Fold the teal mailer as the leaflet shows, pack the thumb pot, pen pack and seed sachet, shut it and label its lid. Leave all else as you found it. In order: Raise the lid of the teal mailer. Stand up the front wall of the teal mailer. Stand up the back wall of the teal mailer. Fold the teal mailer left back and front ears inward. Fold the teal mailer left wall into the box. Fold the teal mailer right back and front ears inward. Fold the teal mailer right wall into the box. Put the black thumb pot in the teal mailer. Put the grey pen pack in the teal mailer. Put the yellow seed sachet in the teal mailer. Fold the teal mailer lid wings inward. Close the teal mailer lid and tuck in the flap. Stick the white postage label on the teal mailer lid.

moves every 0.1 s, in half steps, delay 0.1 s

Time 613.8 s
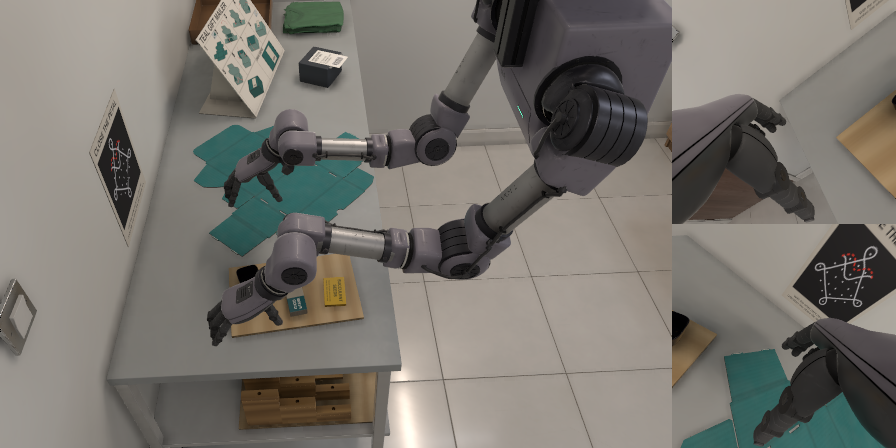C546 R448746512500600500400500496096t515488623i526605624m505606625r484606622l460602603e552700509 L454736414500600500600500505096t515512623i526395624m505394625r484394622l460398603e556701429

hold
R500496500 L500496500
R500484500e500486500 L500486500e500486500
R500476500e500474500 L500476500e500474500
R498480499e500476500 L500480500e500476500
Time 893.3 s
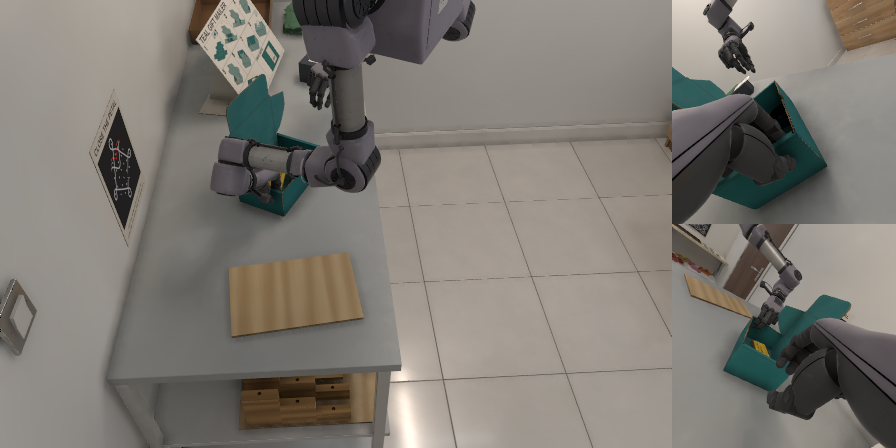C546 R489741606474590465447456428032t518524624i523573626m505571625r489540566l473538559e575677605 L456760529509598519456521413003t515463624i521445626m505445625r488457555l472460550e507687474

Rt547553469i506557479m500566489r497549553l496522540
Rt522561457i505548473m500566476r492593532l487566537
Rt496549463i503526481m500544476r492592501l483580513
Ri502512489
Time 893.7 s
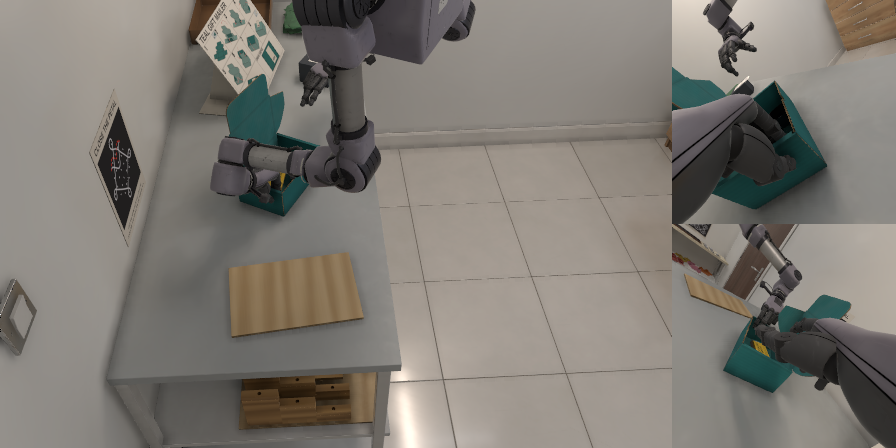C546 R489741606474590465447456428040t572584588i529636604m505642613r484606620l466577605e575677605 L456760529509598519456521413003t515463624i521445626m505445625r488457555l472460550e507687474

Rt494507496i500503497m500503497r498518488
Rt495497506i499493507m500480513r501494504l499504497
Rt491489513i498485513m500424518r505451519l505477512
Rt481484515i497474520m500395482r508407496l514435506
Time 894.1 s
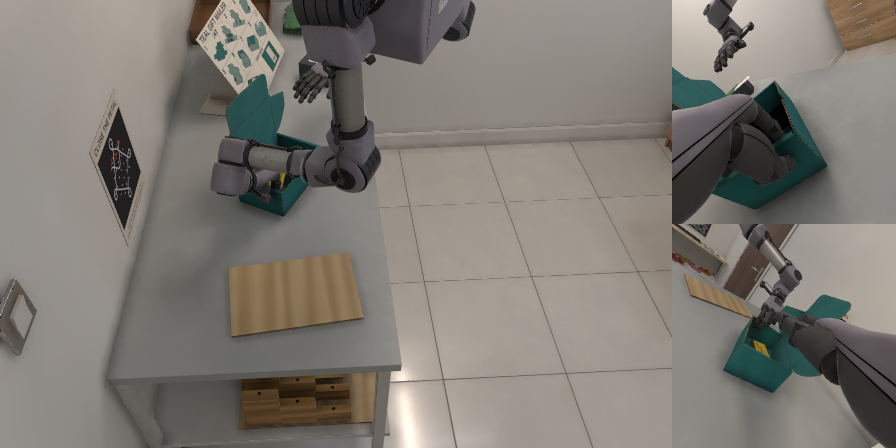C546 R489741606474590465447456428026t559598581i530638603m505638614r481634607l457616591e575677605 L456760529509598519456521413003t515463624i521445626m505445625r488457555l472460550e507687474

Rt477485512i498480514m500417445r507412455l516423473
Rt483488506m500462446r503448442l510446452
Ri499491504m500494473
Rt497496502m500500493l500499483
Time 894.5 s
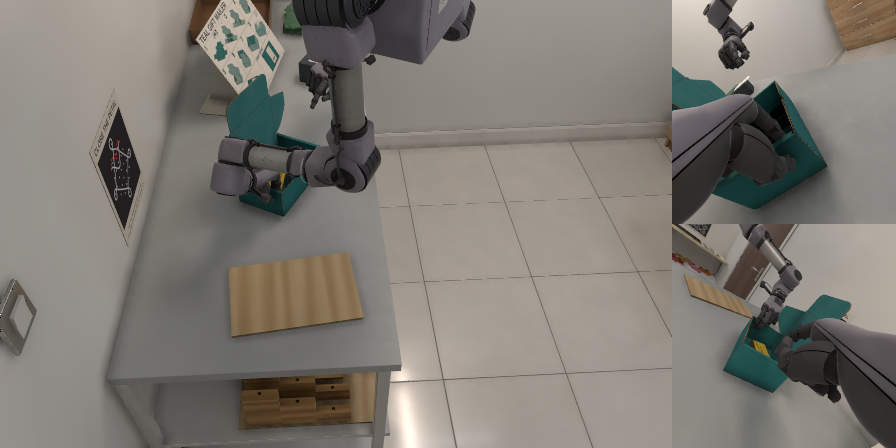C546 R489741606474590465447456428000t536581594i527615619m505540570r489537569l474535564e575677605 L456760529509598519456521413003t515463624i521445626m505445625r488457555l472460550e507687474

Rt498498502m500501495r500501494l500501495
R492500525496500502500t498499501r500501495
R479498569489500507500t499500499
R460496591489500509500 L502518501498500499500
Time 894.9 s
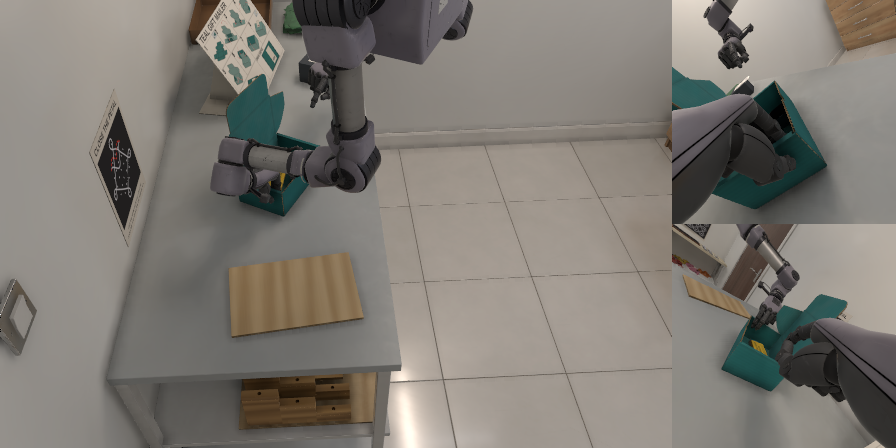C546 R487741609473589463447454429000t533578596i526610621m505540564r489537559l473536555e574677606 L456760529509598519456521413003t515463624i521445626m505445625r488457555l472460550e507687474

R442498587491498508500t500500499
R425502570493494505500
R410504557499492502500
R417506521501492498500
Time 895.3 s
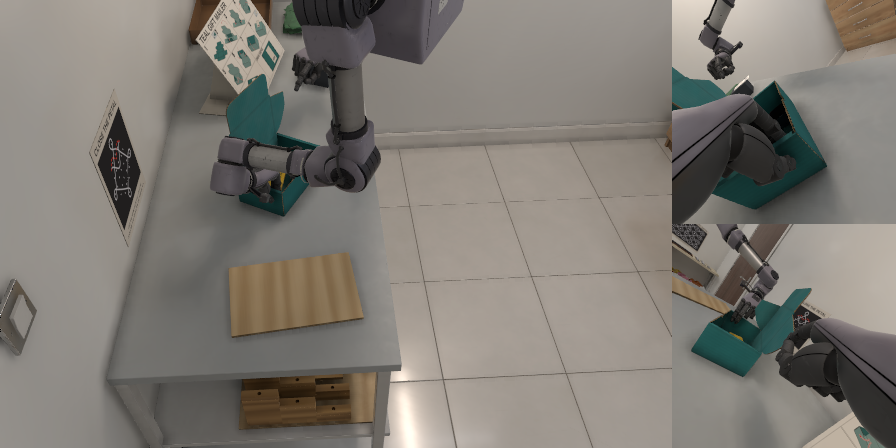C546 R473741627469584456452446431000t533578595i526610621m505540564r489537558l473536554e551675617 L456760529509598519456521413003t515463624i521445626m505445625r488457555l472460550e507687475

R438508477501494498500
R468512445
R494510432
R517506439501504498500
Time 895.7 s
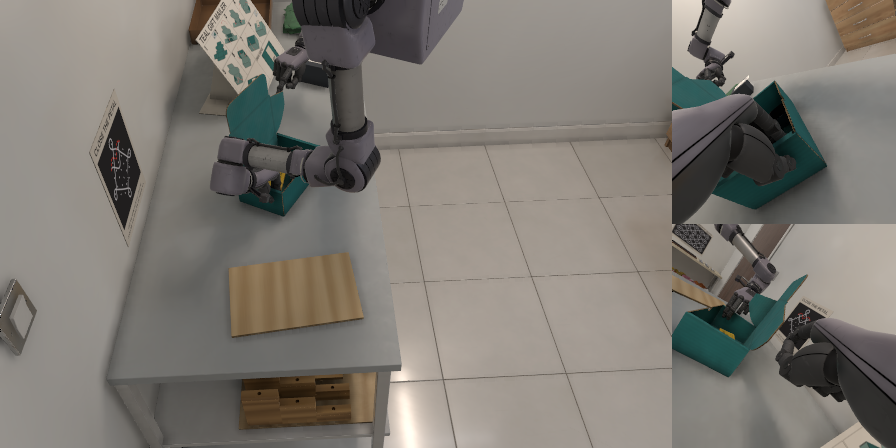C546 R462742620471585455454447429000t533578595i526610621m505540564r489537558l473536554e534675615 L456760529509598519456521413003t515463624i521445626m505445625r488457555l472460550e507687475

R535502459500506500500
R543500468499508502500
R542500465497512503500
R538502448495518506500
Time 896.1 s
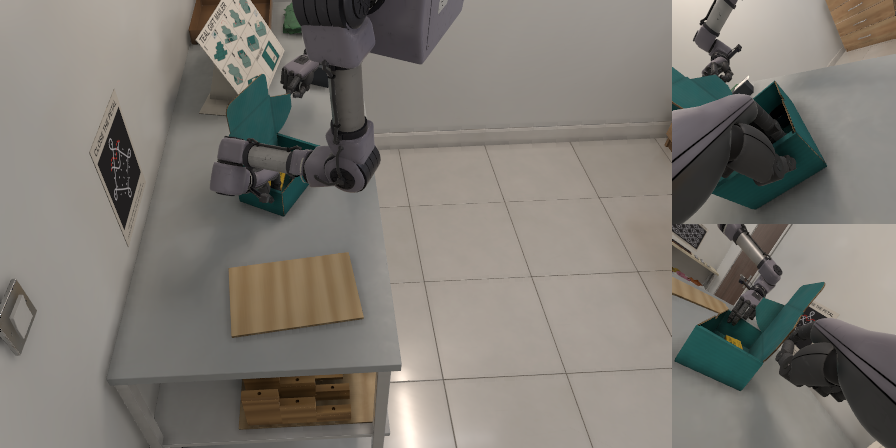C546 R469743610469585457450447431000t533578595i526610621m505540564r489537558l473536554e548680607 L456760529509598519456521413003t515463624i521445626m505445625r488457555l472460550e507687475

R534502429492524506500i500501500
R519504412492532506500
R500506403494540508500
R473504412495544509500i500502499
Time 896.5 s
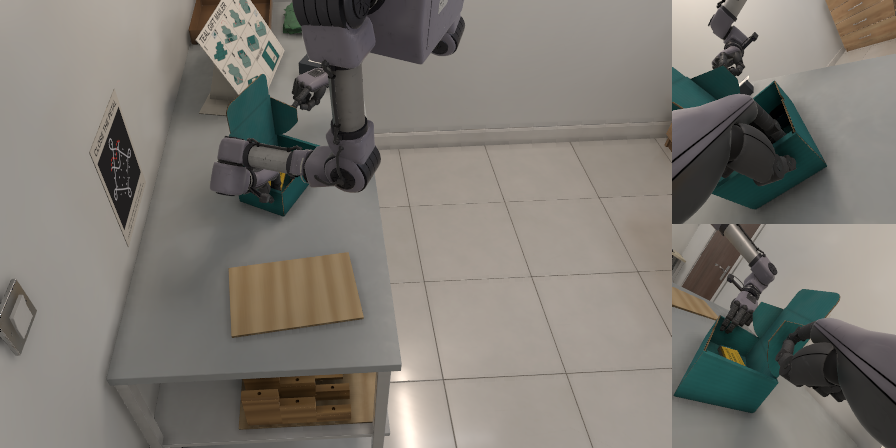C546 R474743594457581461440442446000t533578595i526609622m505540564r489537558l473536554e567682596 L456760529509598519456521413003t515463624i521445626m505445625r488457555l472460550e507687474

R447506424494546510500i500503499
R436508446495540509500i500503498
R444504479499524504500
R464502499502510501500
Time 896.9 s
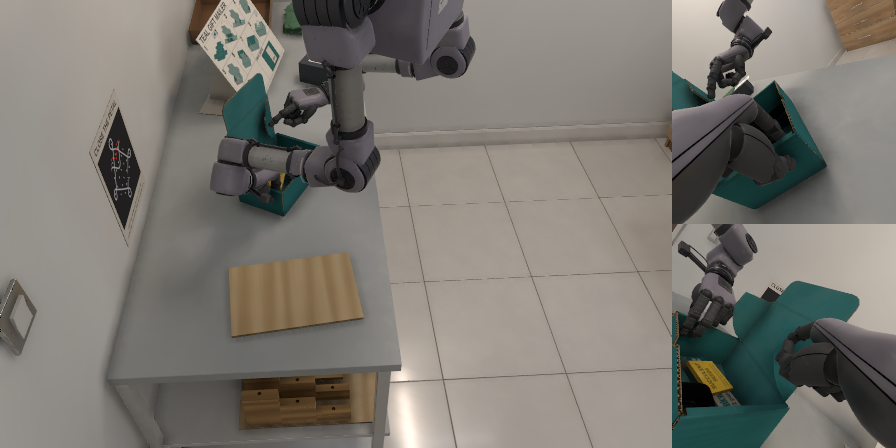C546 R463745580442577473430436468000t533578595i526610621m505540564r489537558l473536554e571684574 L456760529509598519456521413003t515463624i521445626m505445625r488457555l472460550e507687475

R483500504
R516498506501494498500i500501500
R552496515501480496500
R569494532504470493500
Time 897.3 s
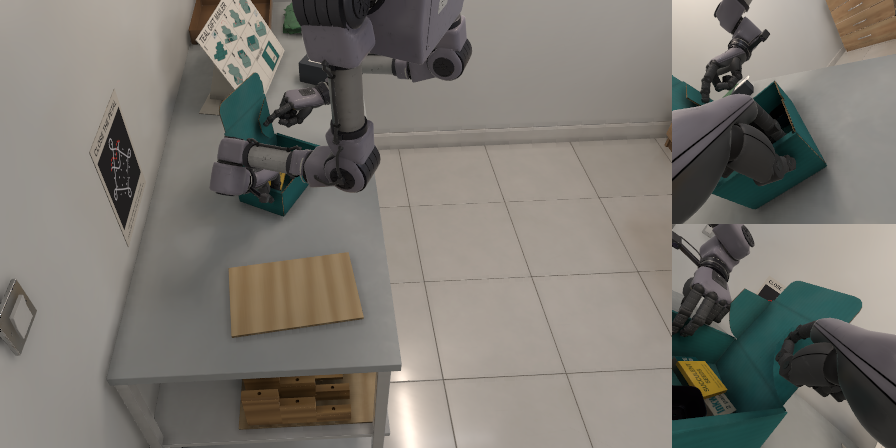C546 R463744581443577472431436466000t533578595i527611620m505540564r489537558l473536554e569685572 L456760529509598519456521413003t515463624i521445626m505445625r488457555l472460550e507687475

R560494553504464493500
R542496572504464493500i500499500
R525496582505466494500
R514496567504474495500
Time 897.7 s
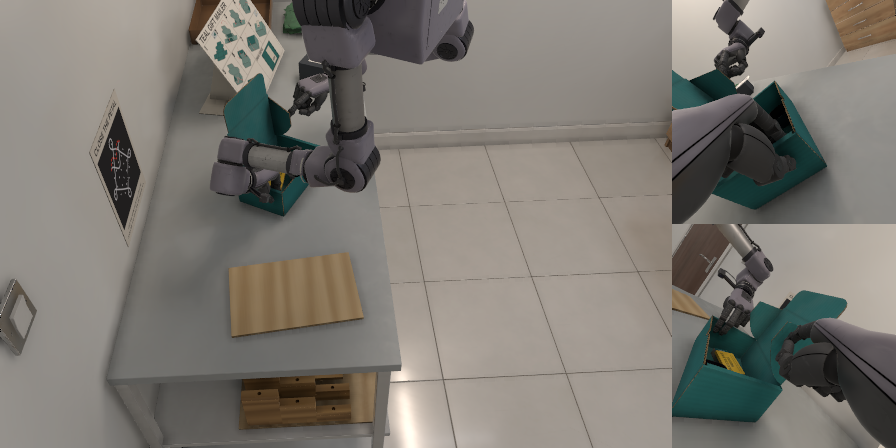C546 R475743593455581462438441447000t533578595i527611621m505540564r489537558l473536554e572682590 L456760529509598519456521413003t515463624i521445626m505445625r488457555l472460550e507687475

R506498536
Ri500500501
hold
hold
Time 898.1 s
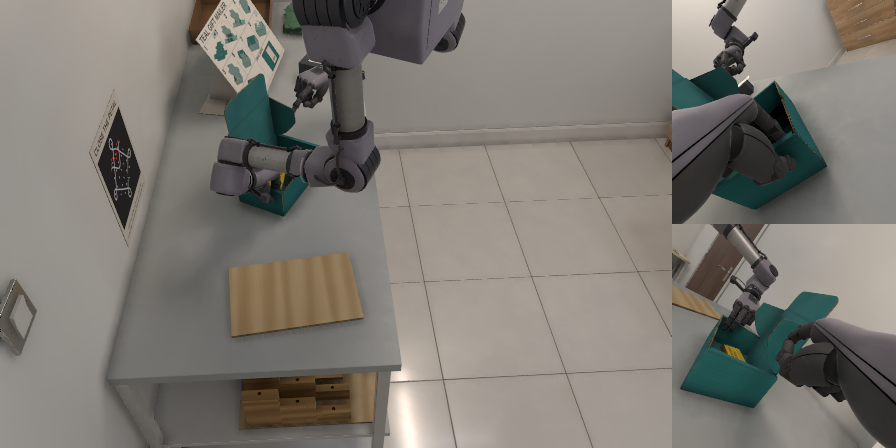C546 R476743600460582459442443442000t533578595i527611621m505540564r489537558l473536554e568681599 L456760529509598519456521413003t515463624i521445626m505445625r488457555l472460550e507687475

hold
R540466521
R568434537497500500500
R545428530487510500500
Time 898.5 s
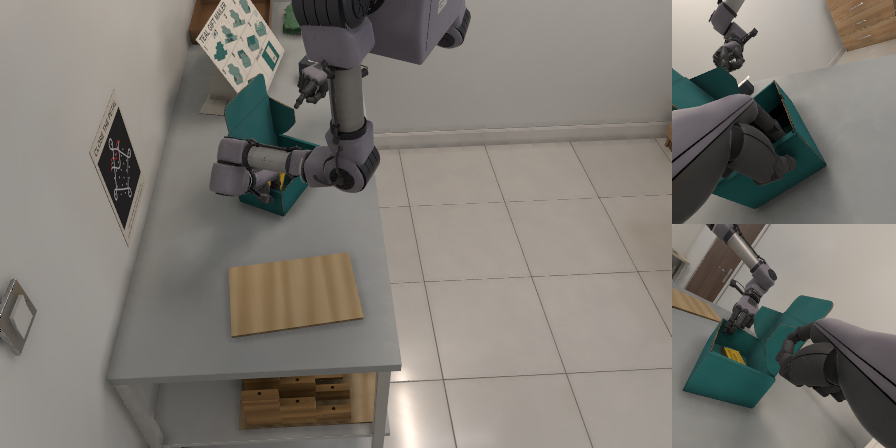C546 R481738602460582459442443442000t533578595i526610622m505540564r489537558l473536554e572679601 L456760529510598519456521413003t515463624i521445626m505445625r488457555l472460550e507687475

R491434505473524501500
R463438495465532502500
R452438491462536502500
R449438489462536502500
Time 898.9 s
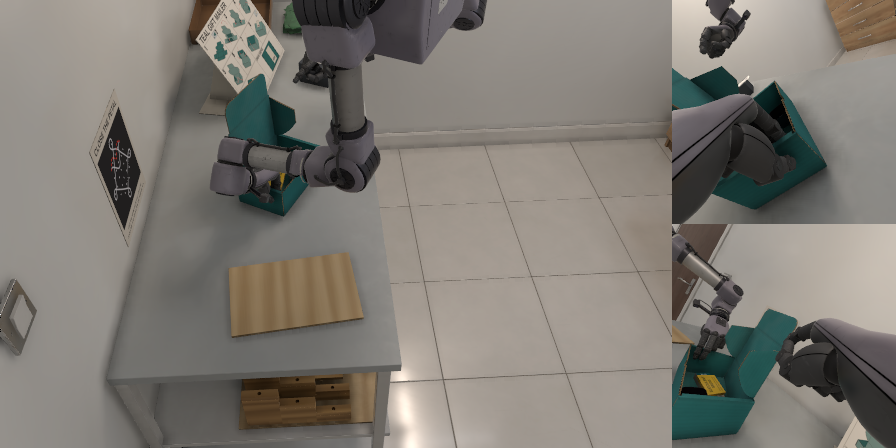C546 R478723603451573452434433466000t533578595i526610622m505540564r489537558l473536554e583672608 L456760529509598519456521413003t515463624i521445626m505445625r488457555l472460550e507687475

R449440489462536502500
R448440487460538501500
R446440486460538501500
R449440486463536500500
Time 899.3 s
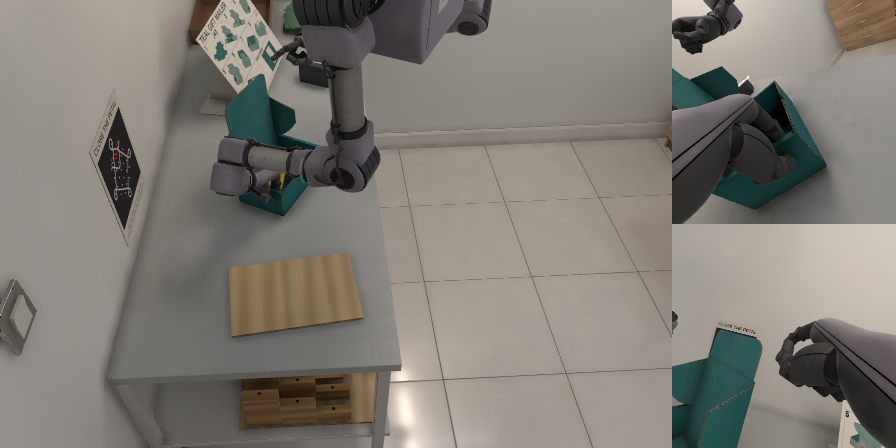C546 R467710600438558448429430505000t533578595i526610622m505540564r489537558l473536554e585673604 L456760529509598519456521413003t515463624i521445626m505445625r488457555l472460550e507687475

R453444487466534500500
R471466494480522502500
R488486498
R499498502499502502500
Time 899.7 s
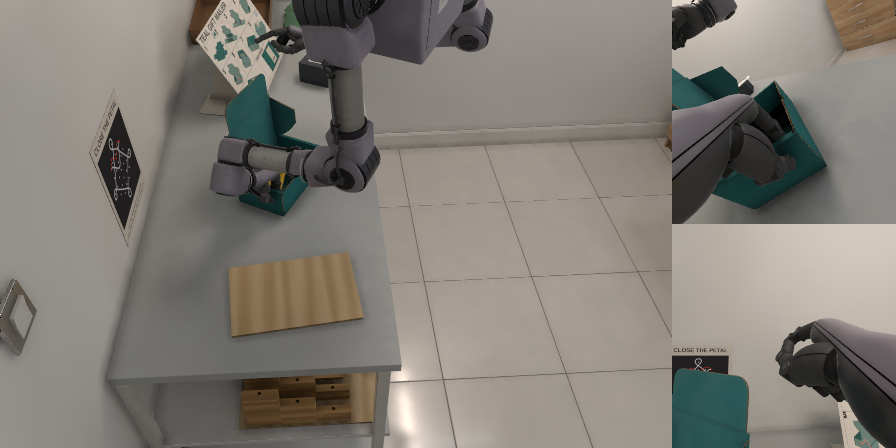C546 R458700598428548450433433533000t533578595i526610622m505540564r489537558l473536554e584677592 L456760529509598519456521413003t515463624i521445626m505445625r488457555l472460550e507687475

hold
R502500501
hold
Rt500493508i500499500m500499504
Rt497472523i500498501m500500522r500500502
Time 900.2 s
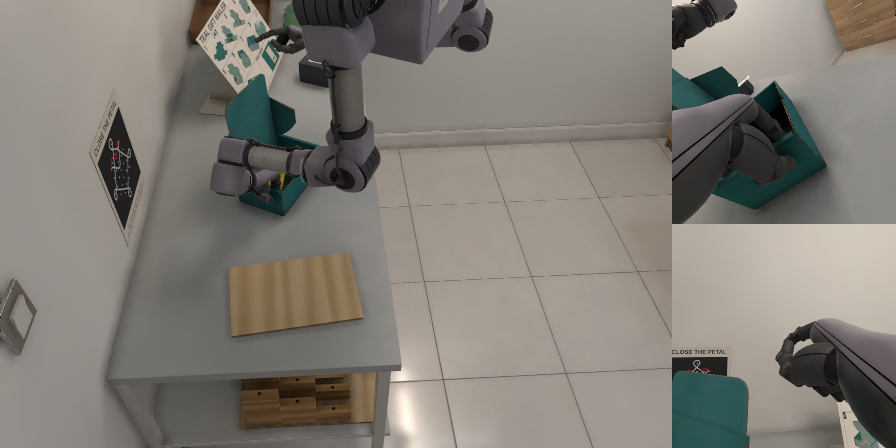C546 R458700598427548450434433533000t533578595i526610622m505540564r489537558l473536554e584677592 L456760529509598519456521413003t515463624i521445626m505445625r488457555l472460550e507687475

Rt490438531i500497502m500526552r500501504l500500502
Rt487424522i500496503m500559555r500502506l500501504
Rt485436507m500558537r500502506
Rt490463497m500542511r500502504l500501503
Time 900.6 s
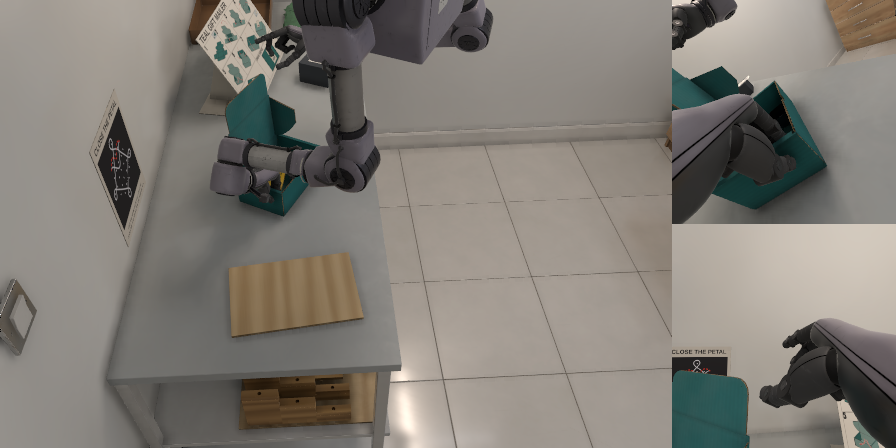C546 R458700598427548450434433533064t523513628i526607624m505576623r489539563l473537557e584677592 L456760529509598519456521413003t515463624i521445626m505445625r488457555l472460550e507687475

Rm500519500
hold
Ri500502499
Rt500499500
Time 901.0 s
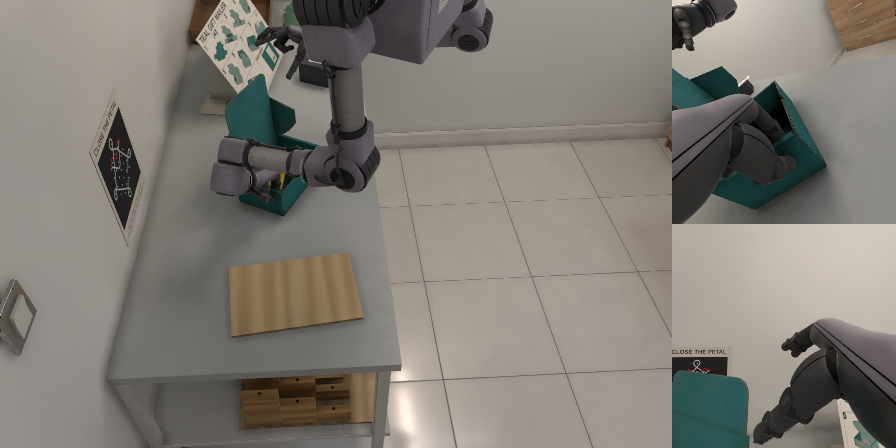C546 R458700598427548450434433533096t515489623i526603625m505605626r489540566l473537559e584677592 L456760529509598519456521413003t515463624i521445626m505445625r488457555l472460550e507687475

hold
R500500500t500503501i500502500
R491494482t500508502i500499500m500497500
R475484455500500497500t500511501i500495500m500493500
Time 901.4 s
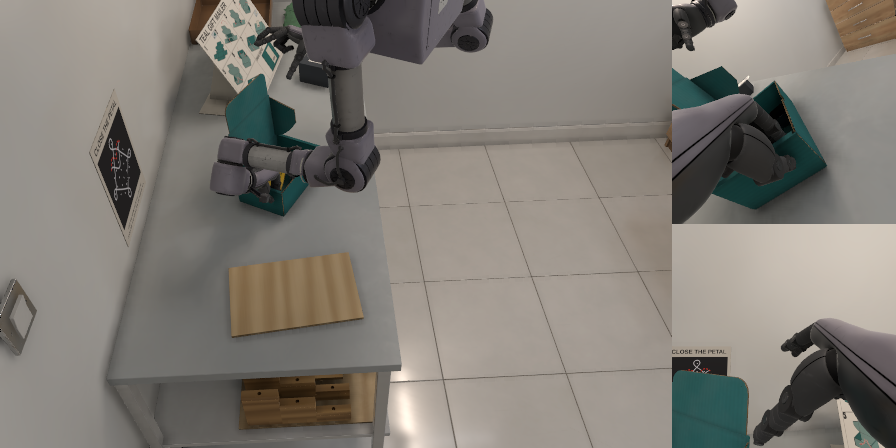C546 R458700598427548451433433533096t515489623i526603625m505606625r489540566l473537559e584677592 L456760529509598519456521413003t515463624i521445626m505445625r488457555l472460550e507687475

R466482440498500496500t500512500i499491500m500490500
R465484439498500496500t500510500i499490500m500489500
R470500446t500510500i499490500m500489500
R476524457t500510500i499490500m500489500
